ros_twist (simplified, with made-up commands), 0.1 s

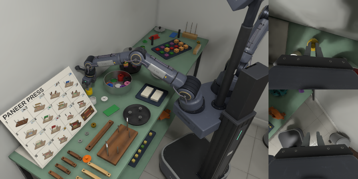R 246 -538 97, 21 -2 -98, -13 -99 0, 22. L 561 627 54, 16 13 -98, 62 -78 0, 14. Base. Camera -591 977 1067, 64 -40 -66, -52 -85 1

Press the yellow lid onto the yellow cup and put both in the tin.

right_twist: {linear: {x: -0.004, y: -0.001, z: 0.000}, angular: {x: 0.00, y: 0.00, z: 0.00}}
right_gripper: {position: 0.022}
left_twist: {linear: {x: -0.016, y: -0.028, z: 0.196}, angular: {x: 0.02, y: -0.02, z: 0.09}}
left_gripper: {position: 0.000}
cmd_vel: {linear: {x: 0.000, y: 0.000}, angular: {z: 0.00}}
